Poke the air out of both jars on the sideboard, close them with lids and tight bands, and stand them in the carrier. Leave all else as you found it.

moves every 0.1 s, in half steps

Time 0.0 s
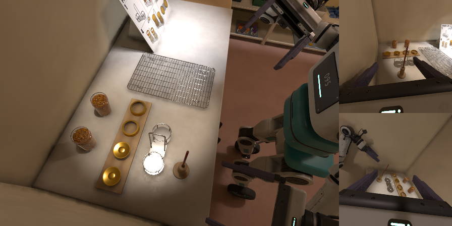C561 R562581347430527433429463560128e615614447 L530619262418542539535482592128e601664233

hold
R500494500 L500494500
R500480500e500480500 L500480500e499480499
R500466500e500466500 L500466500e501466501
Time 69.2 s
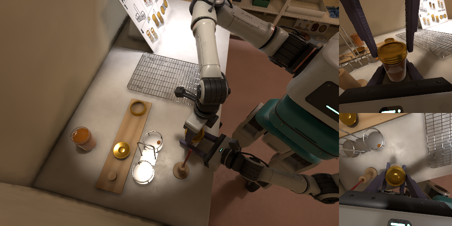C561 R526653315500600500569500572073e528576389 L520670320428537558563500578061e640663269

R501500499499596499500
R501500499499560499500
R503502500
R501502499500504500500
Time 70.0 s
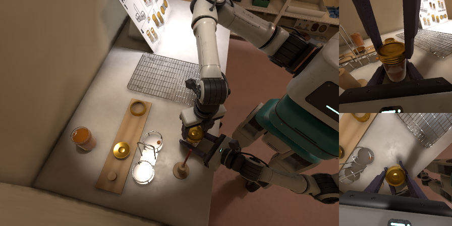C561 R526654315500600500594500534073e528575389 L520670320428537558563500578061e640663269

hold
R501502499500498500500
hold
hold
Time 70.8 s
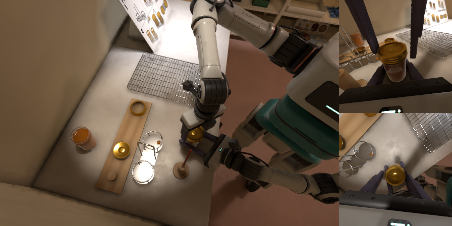C561 R526654315500600500583500555086e528575389 L520670320428538558563500578061e640663269

R500500500500394500500
R500500500500392500500
R500500500500392500500e499506501
R500500500500392500500
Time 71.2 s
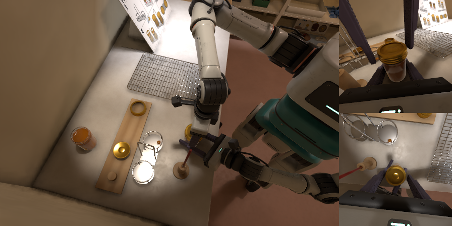C561 R526654315500600500518500598086e527577389 L520670320428538558563500578061e640663269

R500498500500392500500
R500500500500392500500e499506501
R500500500500392500500
R500500500500392500500
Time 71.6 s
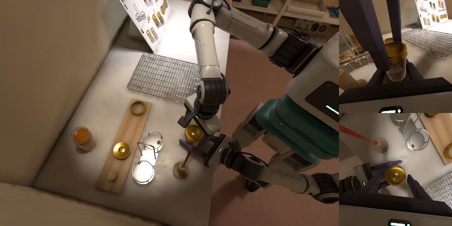C561 R526654315500600500440500580086e527579390 L520670320428538558563500578061e640663269

R500500500500392500500
R501500501500392500500e500504500
R501500501500392500500
R500500500500392500500
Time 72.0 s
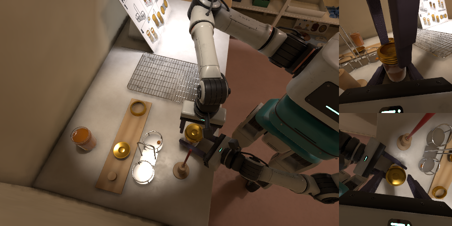C561 R526654315500600500401500512086e527581390 L520670320428538558563500578061e640664269

R500500500501392499500e497506497
R500500500501392499500
R501498499500392500500e499504499
R500500500500392500500
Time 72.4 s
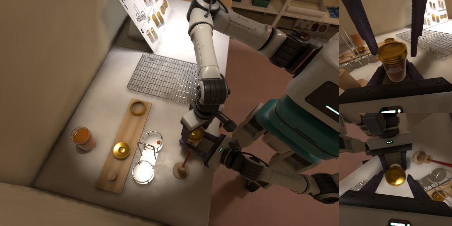C561 R526654315500600500424500436086e526582390 L520670320428538558563500578061e640663269

R500500500500392500500e500500500
R500500500500392500500
R501498499500392500500
R501500501501392499500
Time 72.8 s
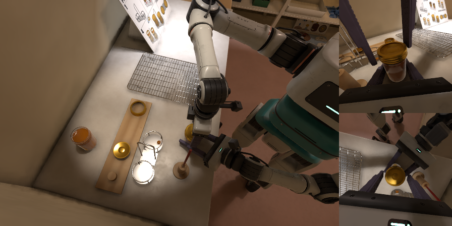C561 R526654315500600500495500400086e526583390 L520670320428538558563500578061e640663269

R500500500500392500500e499506499
R500500500500392500500
R501500501500392500500
R500500500500416500500e500500500
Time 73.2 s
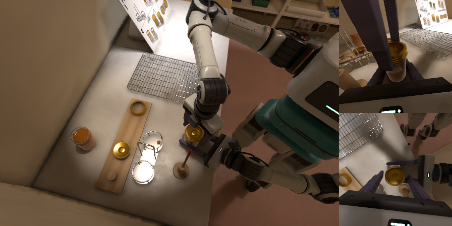C561 R526654315500600500569500428086e525585390 L520670320428538558563500578061e640663269

R500500500500460500500
R500498500500490500500
hold
R500500500500500500460
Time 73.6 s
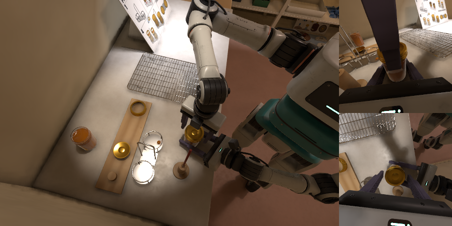C561 R526654315500600500581500442086e526584390 L520670320428538558563500578061e640663269

R500500500500500500460
R500500500500500500460
R500500500500502500460
R503500500500500500490
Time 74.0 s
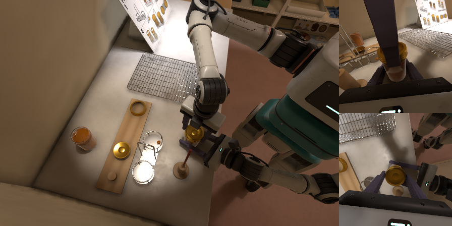C561 R526654315500600500581500441073e526584390 L520670320428538558563500578061e640663269

R503500500500500500490
R503502500500508500490
R501504499500524500500
R500504500500550500500
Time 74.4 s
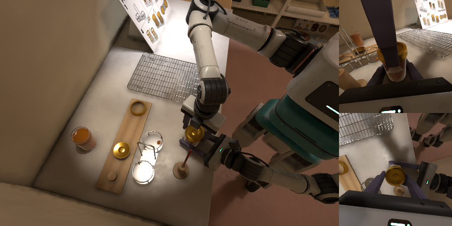C561 R526654315500600500576500435073e526584390 L520670320428537558563500578061e640663269

R500504500500580500500
R500504500500598500500e501494499
R500504500500604500500
R500504500500606500500
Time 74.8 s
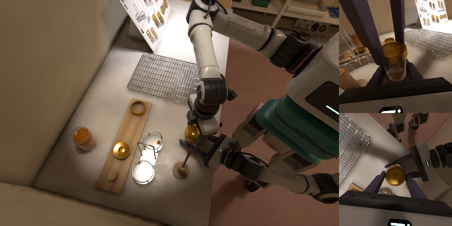C561 R526654315500600500520500402073e526584390 L520670320428537558563500578061e640664269

R503502500500606500500e501494499
R503502500500606500500
R501502499499606499500
R500502500500606497500e501492499
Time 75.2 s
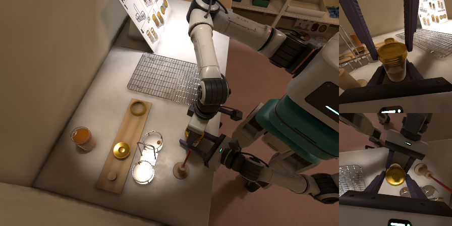C561 R526654315499600500444499417073e526583390 L520670320428538558563500578061e640664269

R501502499500606497500
R503500500500606500500
R503500500500604500500
R503500500499604499500e503490500
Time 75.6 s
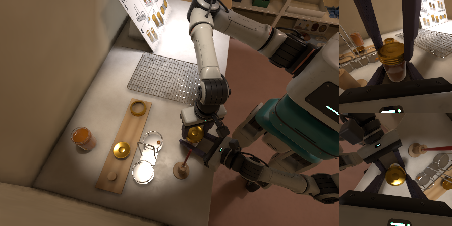C561 R526654315499600500402499482073e526582390 L520670320428538558563500578061e640664269

R501500499499604499500
R501500499499590499500
R501500499499564499500
R503500500499546499500
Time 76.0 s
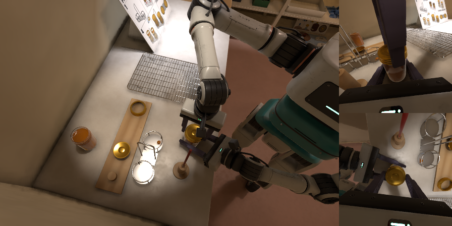C561 R526654315499600500411499545073e527580390 L520670320428538558563500578061e640664269

R503500500499540499500
R501500499500540497500
R501500499500540497500e501492499
R501500499499540499500
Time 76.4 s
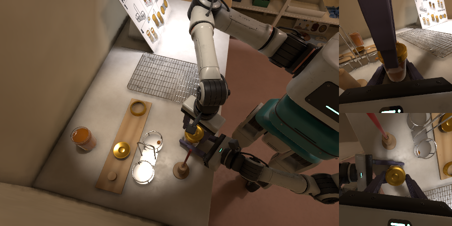C561 R526654315500600501427499569073e527580389 L520670320428538559563500577061e640663269

R501500499499540499500
R500500500499542499500
R500500500500542500500
R500500500500534500500
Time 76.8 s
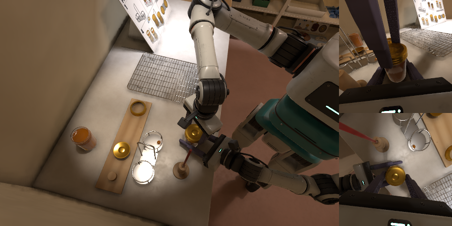C561 R526654315500600500449500586072e527579389 L520670320429538559564500577062e640663269

R500500500500520500500
R499502499499514501500
hold
hold
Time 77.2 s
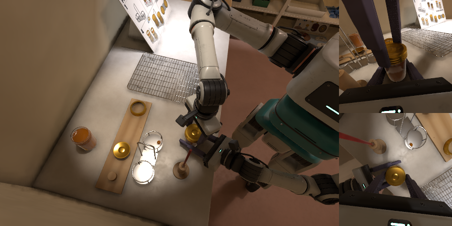C561 R526654315500600500456499590072e527579389 L520670320429537559564501577062e640663268

R501502499 L497498500501494499530
hold
hold
hold
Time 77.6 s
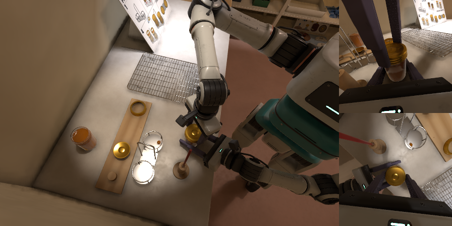C561 R526654315500600501456499590072e527579389 L520670320428537559564501577062e640663269

hold
hold
R501500499 L503504497
R501490499 L507500493
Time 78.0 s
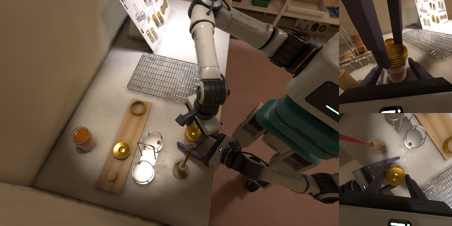C561 R526654315500600501458499591072e527579389 L520669320427537558562500578092e640664269

R501474499 L515498486
R500446497 L528492477
R499424496500498500500e509470497 L541488467
R497410491e510462490 L551484461
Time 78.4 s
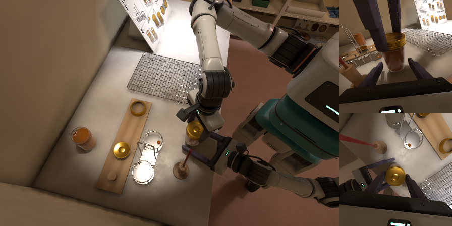C561 R526645315500600500457500590072e528576390 L525668315427538557562500578092e645666265

R498406486500496500500e509464483 L555482456
R495406480500494500500e509464475 L551482458500502500500
R494408476500494503500e509460469 L545486463
R491410473500494503500e511460465 L533490474
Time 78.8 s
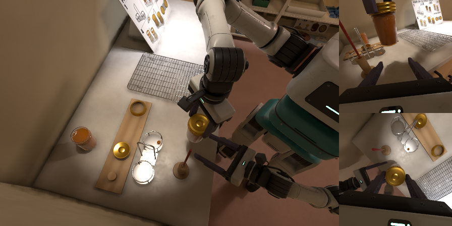C561 R525625311500600500454500589072e530568385 L536664306428538558562500578092e654668259

R488414473500492500500e511464462 L520494484
R475426474500492500500e510472461
R463440475499492501500e508478462 L501498499
R448458477499492501500e504486461
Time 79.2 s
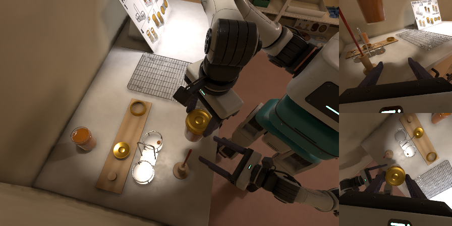C561 R520609305500600500449500586072e532561376 L539663304428537558563500578092e656668257

R436472475499490501500e501492458
R423486476499490501500
R413496477501490501500
R407502480501490501500
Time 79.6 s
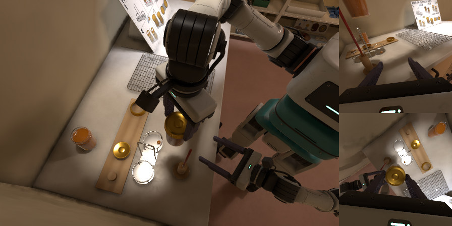C561 R504605300501600500442500582072e532561365 L539663304428538558563500578092e656668257

R409506479499490501500
R420514479499490501500
R433524481500490503500
R451540483500488503500
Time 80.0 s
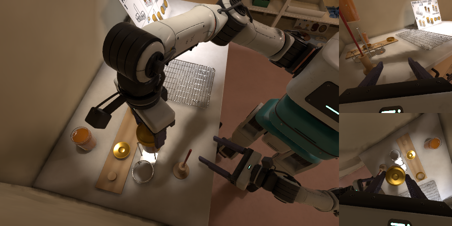C561 R487608295501600500436501577072e532566349 L539663304428538558563500578092e656668257

R469554485500488503500
R491570487500488503500
R505594487501488501500
R510622493500490497500
